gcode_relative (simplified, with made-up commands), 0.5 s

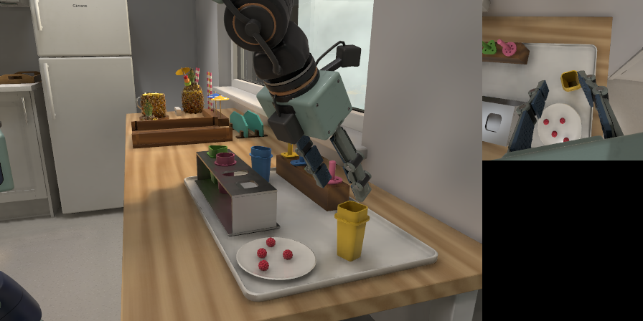R 495 -346 133, 58 3 -82, 3 -100 -2, 59. Camera 64 -686 323, 57 77 -29, 81 -59 -1

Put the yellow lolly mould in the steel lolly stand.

G91 G1 X-0.5 Y-10.1 Z-5.6
